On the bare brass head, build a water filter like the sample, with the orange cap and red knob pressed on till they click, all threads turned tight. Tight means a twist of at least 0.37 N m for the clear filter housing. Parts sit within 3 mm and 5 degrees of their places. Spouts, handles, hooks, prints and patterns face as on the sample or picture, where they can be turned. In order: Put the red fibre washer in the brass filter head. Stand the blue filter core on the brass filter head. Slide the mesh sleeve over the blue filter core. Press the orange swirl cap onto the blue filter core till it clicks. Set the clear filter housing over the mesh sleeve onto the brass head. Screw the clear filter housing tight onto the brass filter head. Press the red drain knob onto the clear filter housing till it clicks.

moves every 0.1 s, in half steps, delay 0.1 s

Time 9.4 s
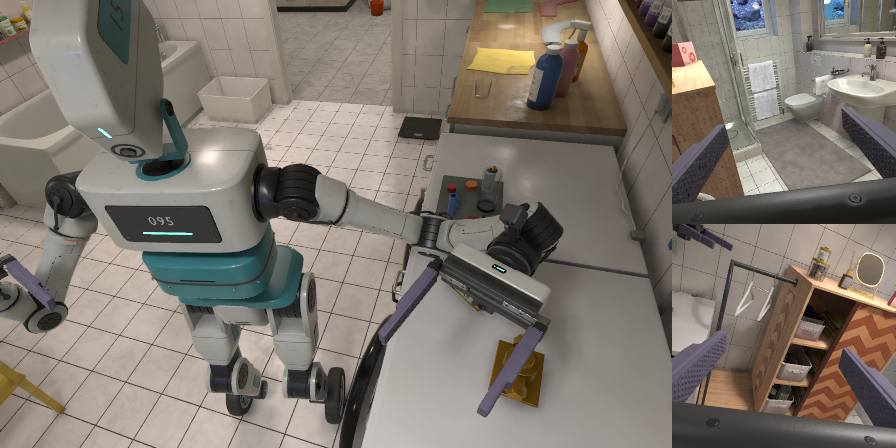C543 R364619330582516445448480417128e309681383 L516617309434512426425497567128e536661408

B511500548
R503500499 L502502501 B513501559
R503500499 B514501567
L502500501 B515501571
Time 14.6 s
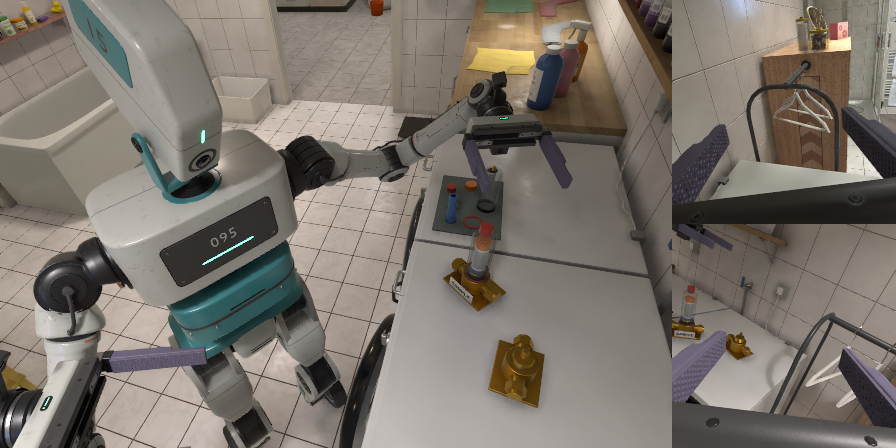C543 R445619303597517515519480404128e368681305 L571617391502512401400497498128e519661476

B501500505
B501500506
B502500507
B502500507
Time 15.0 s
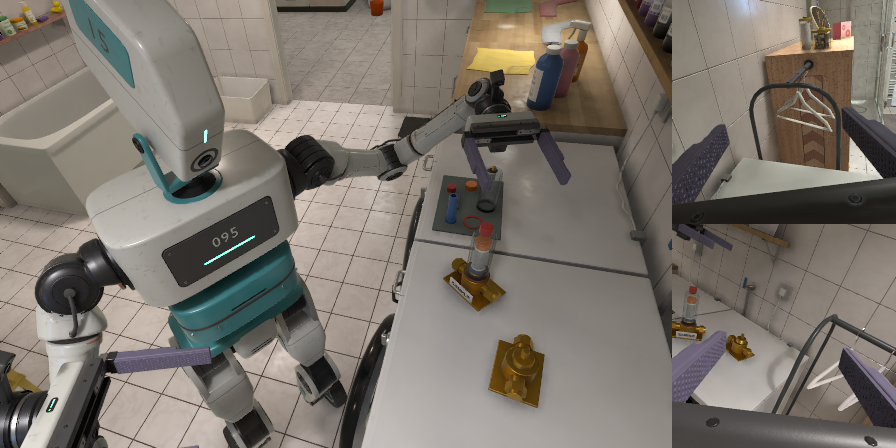C543 R447619303597516517520480404128e370681304 L571617393504512401400497496128e518661478

B501500507
B501500507
B502500508
B502500508
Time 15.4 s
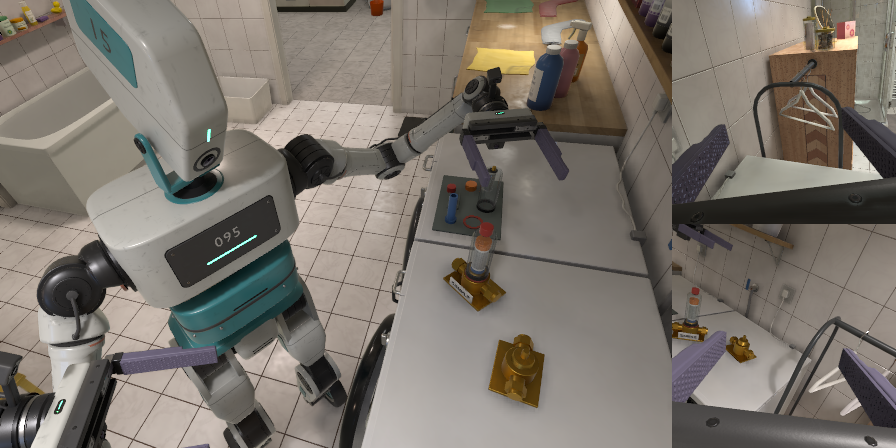C543 R450619303597516519523480405128e372681302 L572617396506512401400497494128e516661480

B502500508
B502500509
B502500509
B502500509
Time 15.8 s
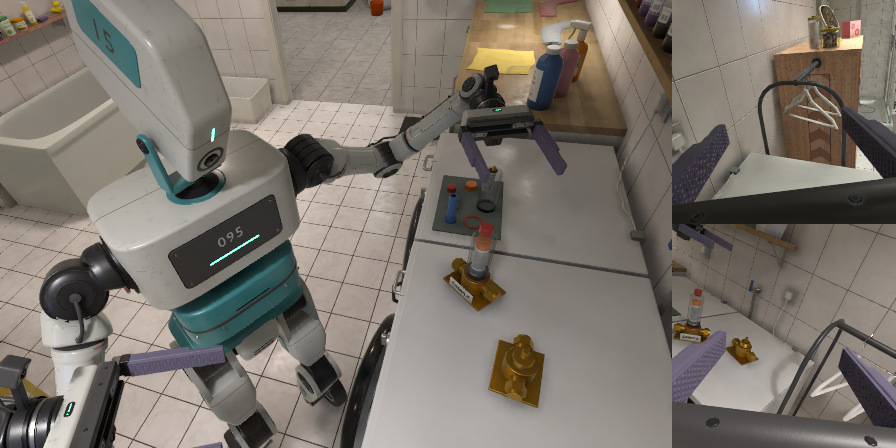C543 R453619303596517522525480405128e375681300 L573617400508512401400497491128e515661482

B501500509
B501500509
B502500509
B502500509
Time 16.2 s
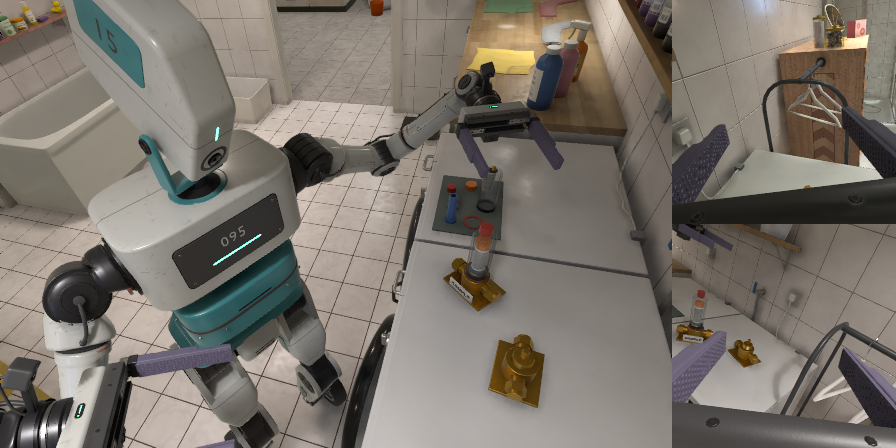C543 R456619304596516525528480406128e379681299 L573617404511512401401497488128e513661484

B502500508
B502500508
B502501508
B502501509
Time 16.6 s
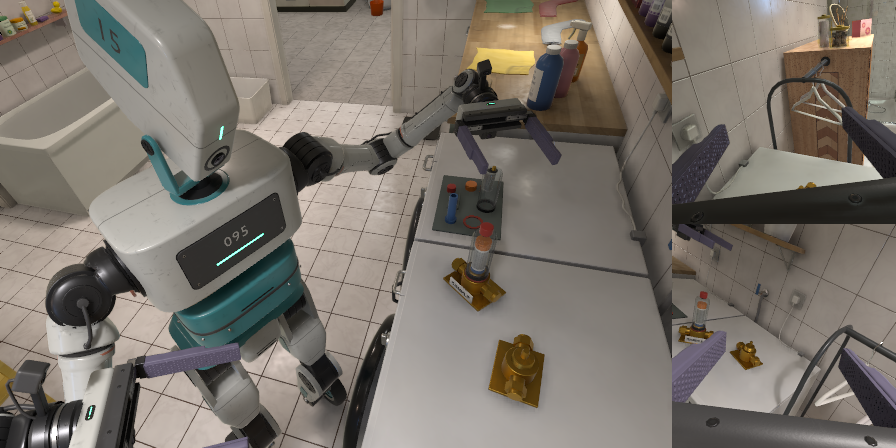C543 R459619304595516527530480407128e382681297 L573617407514512402401497486128e511661486

B502500508
B501499508
B501500507
B501500507
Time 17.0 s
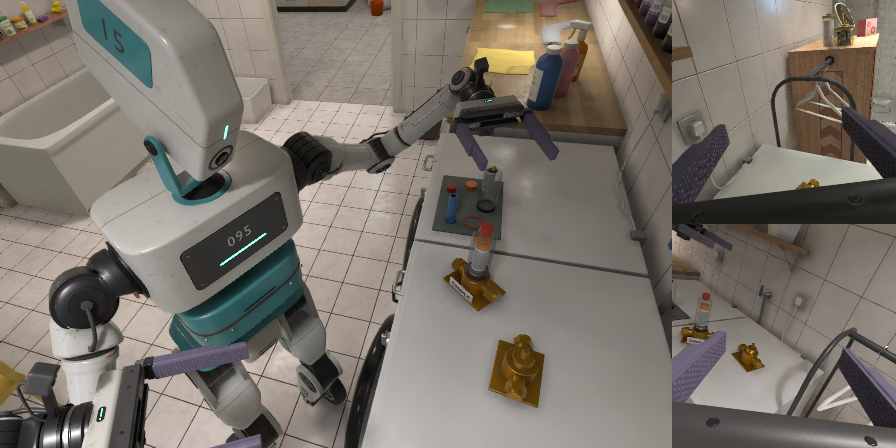C543 R462619305594516529532480407128e385681296 L574617410516512402401497484128e510661487

B502500507
B502500506
B501500505
B501500505
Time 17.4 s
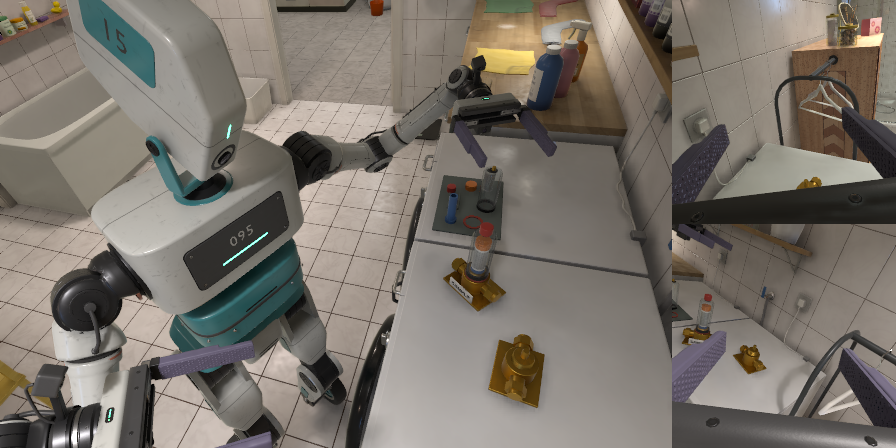C543 R464619305594517531534480408128e387681295 L574617412518512402402497482128e509661488

B501500505
B501500505
B501500504
B500500503
